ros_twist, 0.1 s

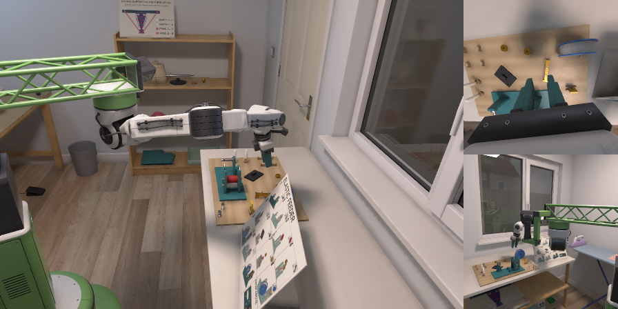R 873 -174 993, 26 -1 -97, -32 -95 -7, 28. Base. Camera 109 -1098 1659, 47 74 -47, 85 -52 3

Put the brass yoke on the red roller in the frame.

twist: {linear: {x: 0.000, y: 0.001, z: -0.230}, angular: {x: -0.06, y: 0.18, z: -0.54}}
gripper: {position: 0.028}
cmd_vel: {linear: {x: 0.000, y: 0.000}, angular: {z: 0.00}}
